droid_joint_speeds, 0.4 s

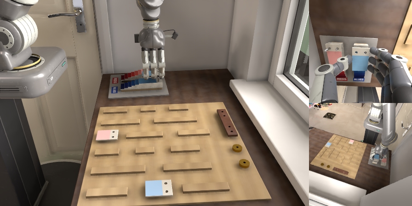R joints 3 26 31 118 -34 48 112, 490 182 84, 1 -1 -100, 13 -99 2, 46, tips 0 -36 175, 30 34 178, 0 34 178, -30 34 178. Torso joints 652. Camera 549 -877 548, -5 86 -50, 100 4 -2

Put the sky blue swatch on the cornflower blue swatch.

[-0.03, 0.05, -0.04, 0.02, -0.02, -0.08, 0.06, 0.79, 0.000, 0.000, 0.000, 0.000, 0.000, 0.000, 0.000, 0.000, 0.000, 0.000, 0.000, 0.000, 0.000]
